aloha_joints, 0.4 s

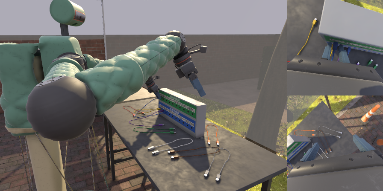R joints 97 91 -81 135 -105 88 -117, 571 -503 402, 47 -17 -87, -35 -94 0, 110. L joints 68 55 -81 129 -137 86 -98, 680 209 160, 52 7 -85, 13 -99 0, 24. Torso joints 718. Base. Camera 151 -1140 590, 28 92 -28, 96 -29 -2
[1.184, 0.961, -1.415, 2.260, -2.395, 1.493, -1.712, 0.22, 1.696, 1.589, -1.405, 2.356, -1.841, 1.542, -2.035, 1.00, 0.718, 0.000, 0.000, 0.000]

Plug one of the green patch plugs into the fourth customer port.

[1.213, 0.955, -1.397, 2.298, -2.355, 1.534, -1.710, 0.22, 1.696, 1.590, -1.405, 2.356, -1.841, 1.542, -2.036, 1.00, 0.718, 0.000, 0.000, 0.000]
